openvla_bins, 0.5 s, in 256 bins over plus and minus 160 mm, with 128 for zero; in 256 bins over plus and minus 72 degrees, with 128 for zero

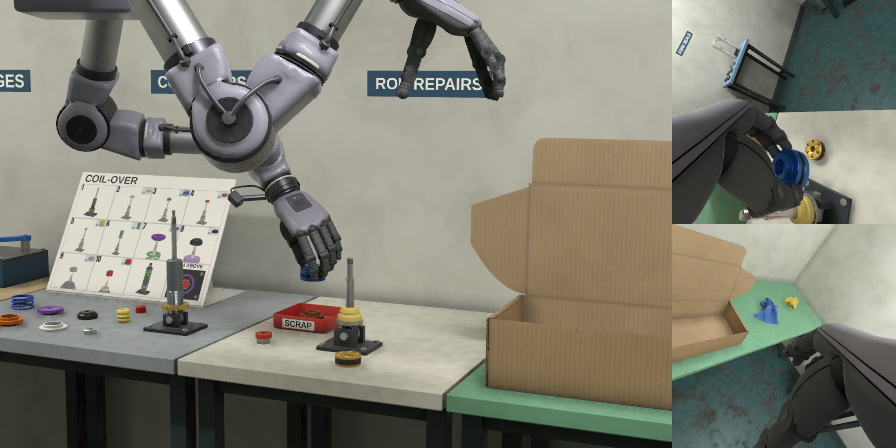R 146 -175 1415, 0 99 14, 99 -1 11, 96, tips 15 -12 123, 26 105 124, 5 106 125, -16 106 122, -40 102 103. L -45 80 1931, 27 92 27, -44 -13 89, 39, tips 14 -21 124, 23 -75 125, 5 -75 126, -13 -68 122, -33 -69 110. Base. Camera 1286, 0 -99 -14

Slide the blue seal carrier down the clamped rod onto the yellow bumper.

128 128 128 128 128 128 255 128 128 128 128 128 128 128 128 128 128 128 128 128 128 128 176 93 157 128 136 129 64 128 128 128 128 128 128 128 128 128 128 128 128 128 128 128 128 128 128
